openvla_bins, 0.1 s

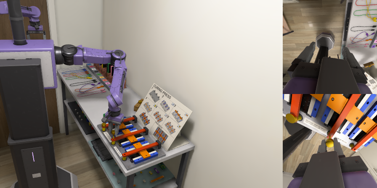R -157 215 1320, -8 87 48, 94 22 -24, 26. L -764 -379 1699, -9 87 48, 94 -8 32, 94. Base. Camera 923, 9 -87 -48

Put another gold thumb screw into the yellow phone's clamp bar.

128 131 130 128 128 128 0 128 128 128 128 128 128 255 128 128 128
